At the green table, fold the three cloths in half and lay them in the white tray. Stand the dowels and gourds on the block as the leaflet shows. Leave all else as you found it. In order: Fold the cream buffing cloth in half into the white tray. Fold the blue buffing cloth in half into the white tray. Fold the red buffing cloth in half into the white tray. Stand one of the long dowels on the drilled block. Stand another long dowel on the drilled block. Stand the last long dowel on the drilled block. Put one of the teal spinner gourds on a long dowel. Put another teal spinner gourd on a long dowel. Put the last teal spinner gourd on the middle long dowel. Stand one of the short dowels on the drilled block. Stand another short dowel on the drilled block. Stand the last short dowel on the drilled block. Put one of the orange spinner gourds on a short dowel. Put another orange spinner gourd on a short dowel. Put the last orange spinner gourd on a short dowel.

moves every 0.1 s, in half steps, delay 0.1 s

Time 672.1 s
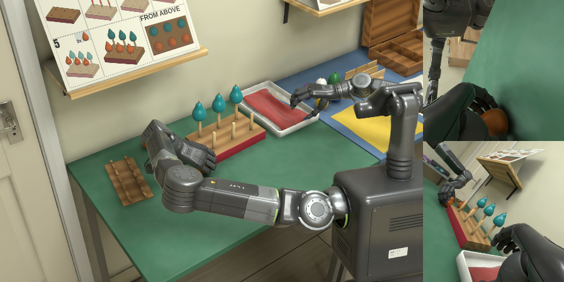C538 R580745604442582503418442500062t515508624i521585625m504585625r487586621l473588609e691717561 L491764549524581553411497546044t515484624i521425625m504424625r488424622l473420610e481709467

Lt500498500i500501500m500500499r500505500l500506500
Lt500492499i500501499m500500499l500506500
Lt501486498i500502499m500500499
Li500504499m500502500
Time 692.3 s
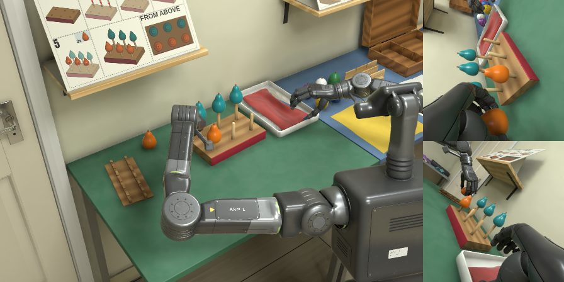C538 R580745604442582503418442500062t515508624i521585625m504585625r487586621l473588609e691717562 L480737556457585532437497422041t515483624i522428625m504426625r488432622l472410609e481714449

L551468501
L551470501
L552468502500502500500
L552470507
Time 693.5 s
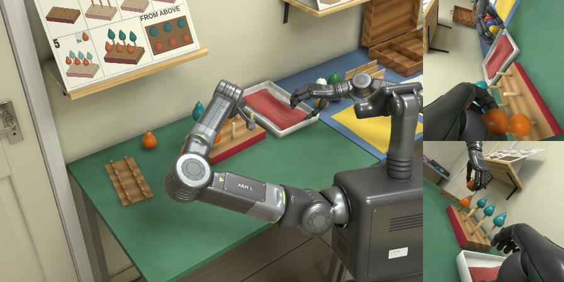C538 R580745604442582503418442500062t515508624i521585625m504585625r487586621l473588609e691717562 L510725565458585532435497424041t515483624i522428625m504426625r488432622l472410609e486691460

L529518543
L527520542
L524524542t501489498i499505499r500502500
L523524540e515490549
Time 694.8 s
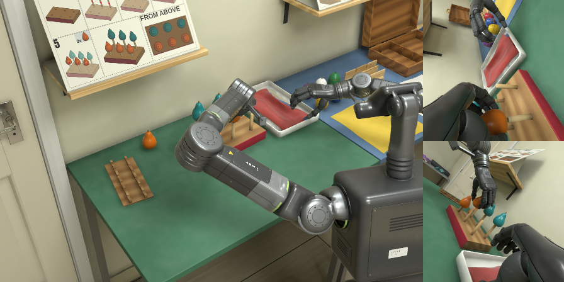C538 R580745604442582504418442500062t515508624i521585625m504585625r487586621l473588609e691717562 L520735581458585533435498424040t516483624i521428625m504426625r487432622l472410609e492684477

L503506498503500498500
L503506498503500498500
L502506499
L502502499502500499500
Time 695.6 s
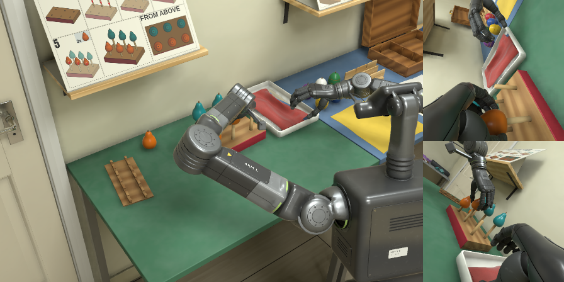C538 R580745604442582503418442500062t515508624i521585625m504585625r487586621l473588609e691717562 L520737582460584536435501424040t516483624i521428625m504426625r487432622l472410609e491685477

L502502499502500499500
L502500499
L503502498t498490499m501505499
L503500498
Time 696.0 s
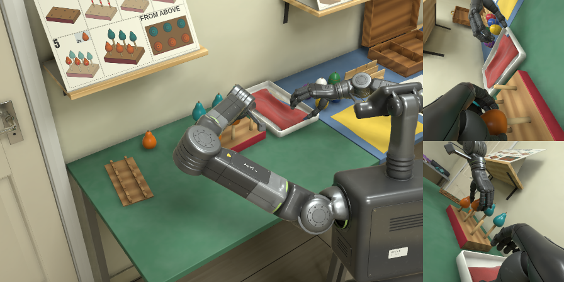C538 R580745604442582503418442500062t515508624i521585625m504585625r487586621l473588609e691717562 L520738582460584537435502424040t516483624i521428625m504426625r487432622l472410609e490686476

L502502499
L502502499
L501502497t500489498i499504499
L502500496
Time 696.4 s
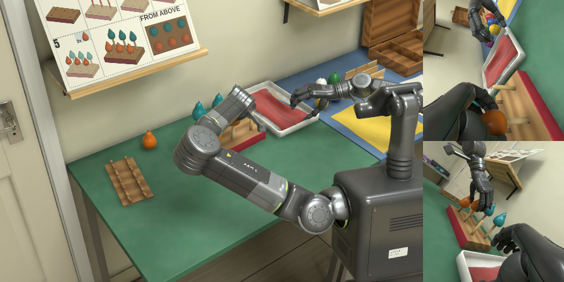C538 R580745604442582503418442500062t515508624i521585625m504585625r487586621l473588609e691717562 L520739582460584537435502424041t514483624i521429625m504426625r487432622l472410609e490686477

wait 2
L502498499
hold
Lt501489499r500502499
L502498499
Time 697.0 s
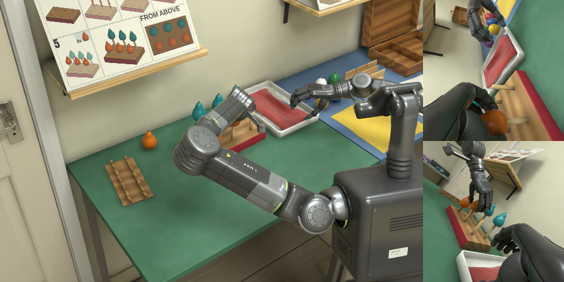C538 R580745604442582503418442500062t515508624i521585625m504585625r487586621l473588609e691717562 L520739582460584537435502424041t514483624i521429625m504426625r487432622l472410609e490686476

L502502499
L502506499
L503508498
L503508498
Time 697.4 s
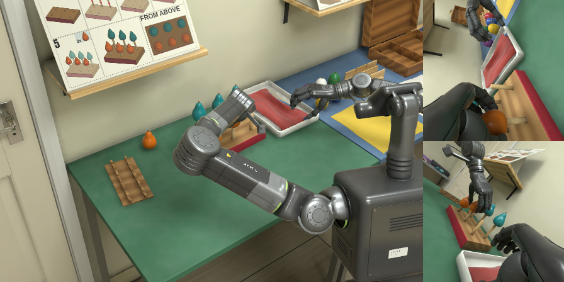C538 R580745604442582503418442500062t515508624i521585625m504585625r487586621l473588609e691717562 L520740582460584537435502424041t515483624i520429625m504426625r487433621l472410609e490686477

L503510498
L502510499
L501510497
L501510497
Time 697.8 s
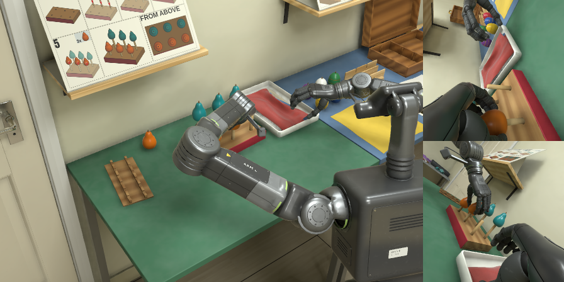C538 R580745604442582503418442500062t515508624i521585625m504585625r487586621l473588609e691717562 L520743582460584537435502424041t515483624i520429625m504426625r487433621l472410609e490687477

L503510498
L502508499
L502506499
L502504499
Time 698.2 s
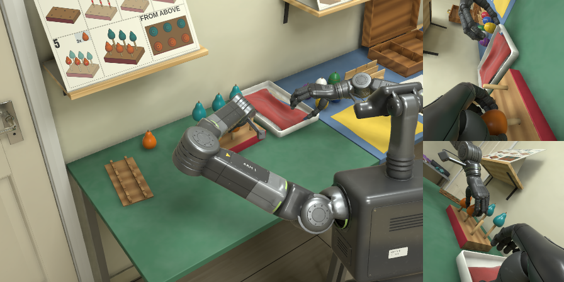C538 R580745604442582503418442500062t515508624i521585625m504585625r487586621l473588609e691717562 L520745582460584536435502424041t515483624i520429625m504426625r487433621l472410609e490687478

L503504498
hold
L501500497
hold
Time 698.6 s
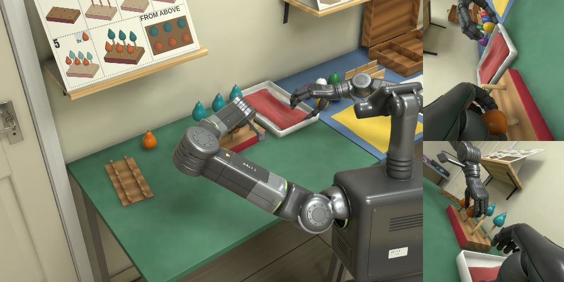C538 R580745604442582503418442500062t515508624i521585625m504585625r487586621l473588609e691717562 L520747582460584537435502424041t515483624i520429625m504426625r487433621l472410609e490688478

L502498499
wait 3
L501498497t500494499i500502500m500503499r500501500
Lt501500500i500501500m500501500r500501500
Lt500501500i500499500m500499500r500499500l500499500
Lt500501500i500498500m500498500r500498500l500498499
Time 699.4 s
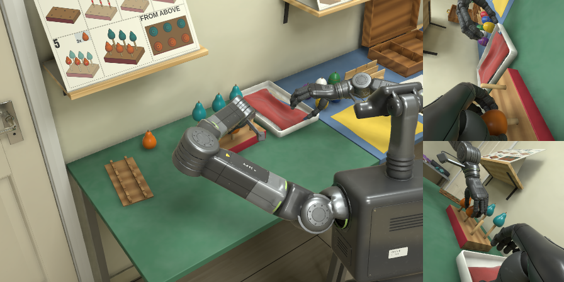C538 R580745604442582503418442500062t515508624i521585625m504585625r487586621l473588609e691717562 L520747582460584537435502424042t515484624i521428625m504426625r487433622l472410609e490688478

Lt500502500i500497500m500497500r500497500l500497499
Lt500503500i500497500m500497500r500496500l500496499
Lt500507500i500490500m500491500r500490500l500492497
Lt500505500r500487500
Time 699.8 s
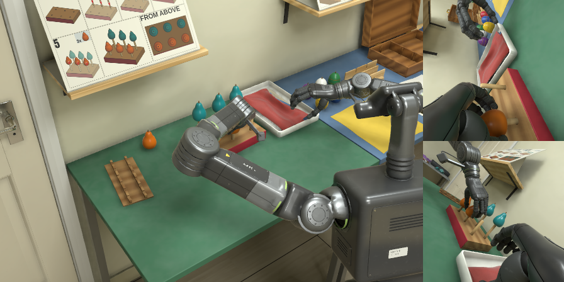C538 R580746604442582503418442500062t515508624i521585625m504585625r487586621l473588609e691717562 L520747582460584537435502424047t515486624i521426625m504423626r487430622l472408608e490688478

Lr500488500l500497499
Li500497500l500501500
Ll500503501
Ll500503501
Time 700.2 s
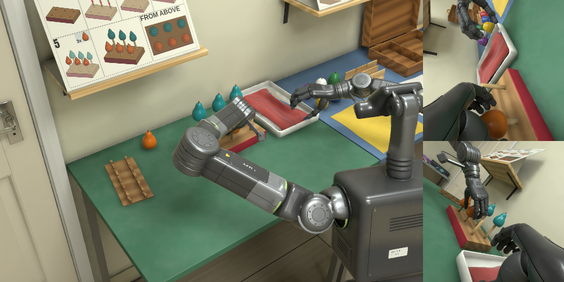C538 R580745604442582503418442500062t515508624i521585625m504585625r487586621l473588609e691717562 L520747582460584537435502424060t515491624i521417625m504416625r487416622l472404607e490688478

Ll500504502
L501498497l500504502
Ll500504501
hold
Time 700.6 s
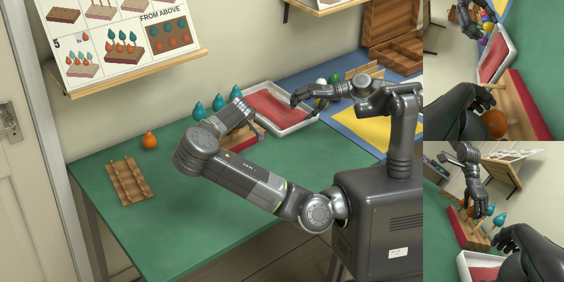C538 R580745604442582503418442500062t515508624i521585625m504585625r487586621l473588609e691717562 L520747582460584537435502424060t515491624i521416625m504415625r487416622l472409609e490688478

Ll500502500
Ll500502500
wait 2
L502482496t500501500i500498500m500499500r500498500l500499500
L504468495l500499500
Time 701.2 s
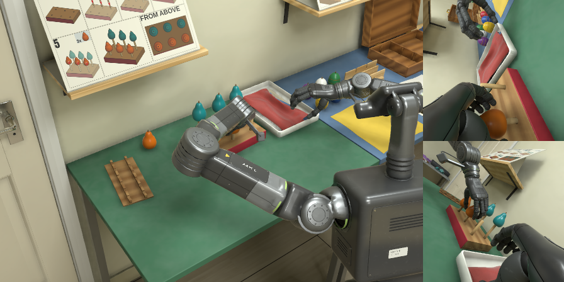C538 R580745604442582503418442500062t515508624i521585625m504585625r487586621l473588609e691717562 L520747582460584537435502424060t515491624i521416625m504415625r487416622l473413609e490688478

L505450493
L506442490
L502436487502500499500
L500440484501498497500
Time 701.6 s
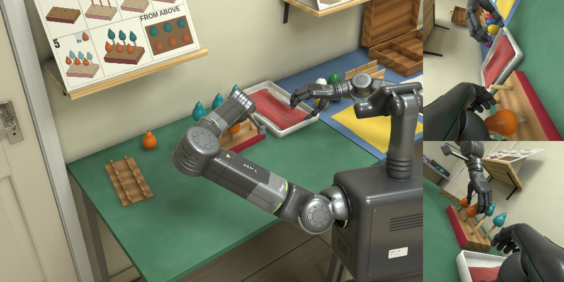C538 R580745604442582503418442500062t515508624i521585625m504585625r487586621l473588609e691717562 L521738580460584537435503424062t515492624i521414625m504415625r487414622l472412609e490686475

L491444480
L479450475502498499500
L465462472
L455474470500498500500
